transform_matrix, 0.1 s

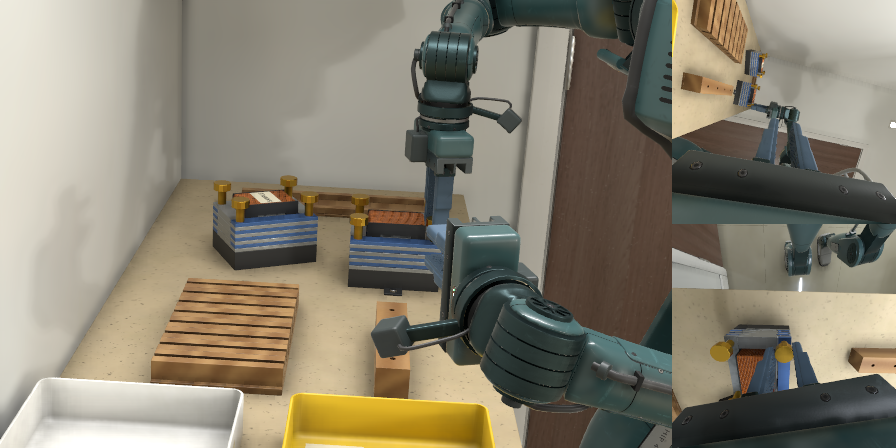R 304 -231 102, 0 1 -100, -8 100 1, 24. L 410 212 219, 9 -100 1, 1 1 100, 17. Base. Camera 646 1118 553, -15 -94 -32, -99 14 5
right matrix: -0.997 -0.076 -0.001 0.304 -0.076 0.997 0.007 -0.231 0.001 0.007 -1.000 0.102; gripper: 0.024
left matrix: 0.995 0.011 0.094 0.410 0.094 0.007 -0.996 0.212 -0.012 1.000 0.006 0.219; gripper: 0.017
base: 0.000 0.000 0.000

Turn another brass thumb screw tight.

right matrix: -0.899 0.437 -0.002 0.304 0.437 0.899 0.006 -0.232 0.004 0.004 -1.000 0.102; gripper: 0.016
